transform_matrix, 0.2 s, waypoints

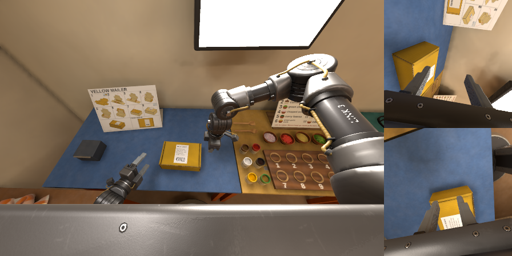R 428 -95 187, 0 5 -100, -100 7 0, 36. L 350 226 185, 88 -33 -33, 34 -3 94, 70. Base. Head 0 54. Camera 123 0 778, 58 0 -81, 0 -100 0
right matrix: -0.073 -0.997 0.003 0.428 -0.996 0.073 0.050 -0.095 -0.051 0.000 -0.999 0.187; gripper: 0.036
left matrix: 0.315 0.343 0.885 0.350 0.945 -0.028 -0.326 0.226 -0.087 0.939 -0.333 0.185; gripper: 0.070
base: 0.000 0.000 0.000
head: 0.001 0.951

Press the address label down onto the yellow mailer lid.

done
